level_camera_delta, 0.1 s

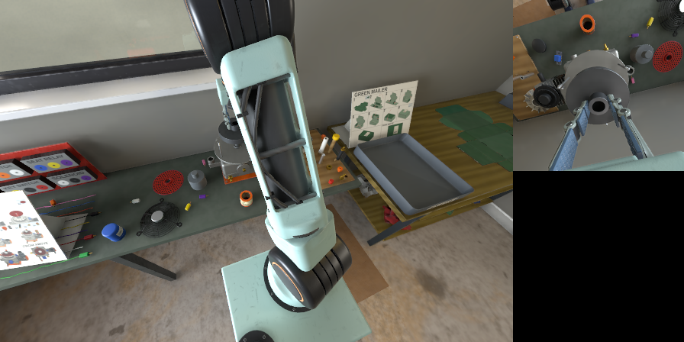R -84 466 600, -5 98 17, -95 0 -30, 41. Base. Camera 1540, 0 79 61, 100 0 0

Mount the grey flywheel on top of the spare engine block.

R500502499500500500490 B500500500
